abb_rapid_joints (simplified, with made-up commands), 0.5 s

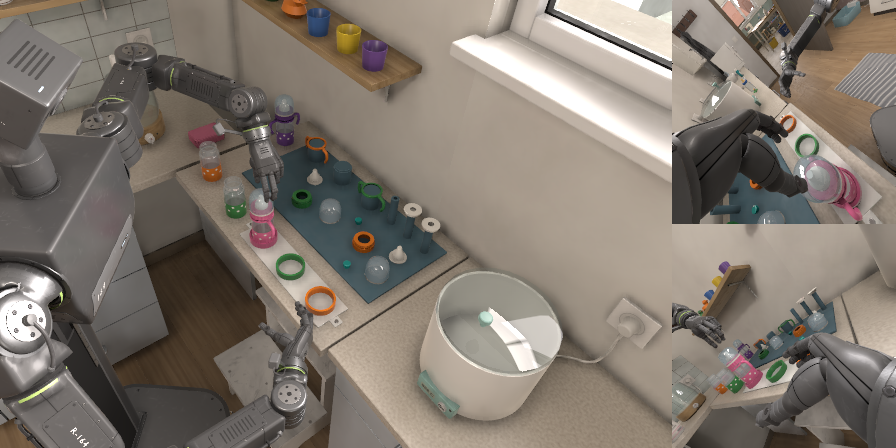R joints 30 27 -54 84 127 -50 -8, 417 44 96, -63 77 -14, 77 63 0, 76, tips 13 -5 104, 18 84 106, 3 84 106, -10 84 102, -23 82 89. L joints 99 104 -102 129 109 -59 -40, 341 330 202, -1 0 -100, -52 85 0, 59, tips 13 -4 105, 20 -75 106, 5 -75 105, -8 -33 55, -18 -33 50. Torso joints 823. Base. Camera 516 -572 1028, 0 70 -72, 100 5 5
T_ROB_R: MoveAbsJ [29.5,27.4,-53.5,83.6,127.0,-50.2,-8.1], v10, fine, tool0;
T_ROB_R: g_MoveTo 76.3;
T_ROB_R: Set_thumb [12.7,-5.2,104.4];
T_ROB_R: Set_index [17.7,83.7,105.6];
T_ROB_R: Set_middle [3.0,83.6,105.7];
T_ROB_R: Set_ring [-10.4,84.2,102.1];
T_ROB_R: Set_little [-22.8,82.2,88.7];
T_ROB_L: MoveAbsJ [98.8,104.2,-102.2,129.0,109.0,-58.6,-40.0], v10, fine, tool0;
T_ROB_L: g_MoveTo 58.8;
T_ROB_L: Set_thumb [12.5,-3.9,104.9];
T_ROB_L: Set_index [19.6,-75.2,105.6];
T_ROB_L: Set_middle [5.1,-75.5,105.4];
T_ROB_L: Set_ring [-7.9,-33.3,55.4];
T_ROB_L: Set_little [-18.1,-32.6,50.4];
Set_torso [822.7];
Set_base [0.0,0.0,0.0];

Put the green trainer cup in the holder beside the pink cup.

T_ROB_R: MoveAbsJ [30.0,25.5,-54.1,81.3,126.5,-51.0,-8.9], v30, fine, tool0;
T_ROB_R: g_MoveTo 76.5;
T_ROB_R: Set_thumb [12.5,-5.9,104.6];
T_ROB_R: Set_index [17.6,84.0,105.4];
T_ROB_R: Set_middle [3.0,83.5,105.7];
T_ROB_R: Set_ring [-10.3,84.3,102.1];
T_ROB_R: Set_little [-23.1,83.4,88.7];
T_ROB_L: MoveAbsJ [98.1,122.4,-105.1,122.0,115.5,-68.4,-66.9], v300, fine, tool0;
T_ROB_L: g_MoveTo 60.5;
T_ROB_L: Set_thumb [12.6,-2.6,104.9];
T_ROB_L: Set_index [19.6,-75.6,105.5];
T_ROB_L: Set_middle [5.1,-75.8,105.4];
T_ROB_L: Set_ring [-7.9,-33.2,55.4];
T_ROB_L: Set_little [-17.9,-32.6,50.7];
